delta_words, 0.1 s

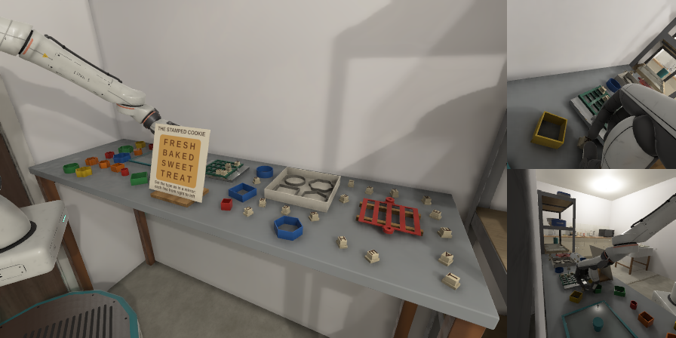R -239 357 861, 12 99 -2, 99 -12 -6, 0, tips 25 51 154, 27 80 157, 9 62 98, -14 57 87, -30 57 79. Base. Camera 1189, -1 39 92, 100 2 0

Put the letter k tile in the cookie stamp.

R up 7 away 1t501507496i501492496m500500496r500501496l500501497
